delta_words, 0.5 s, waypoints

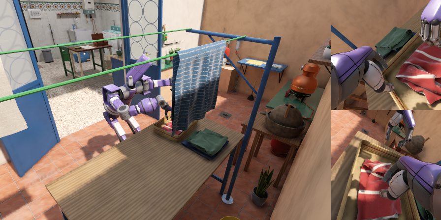R 66 877 1394, 0 100 0, 85 0 52, 24, tips 14 27 124, 21 66 125, 4 67 125, -12 67 122. L 207 842 1527, 8 99 -12, -58 14 80, 47, tips 15 -16 124, 21 -77 126, 4 -78 126, -13 -78 122. Base. Camera 995, 2 50 87, 100 -4 0

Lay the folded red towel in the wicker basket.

R right 29 down 12 away 39 ccw 13 open 8t501495500i500505500m500504500r500504500 L right 13 up 27 away 64 tipnear 3 tipright 2 open 14t500507500i500493500m500494500r500493500 B500500500
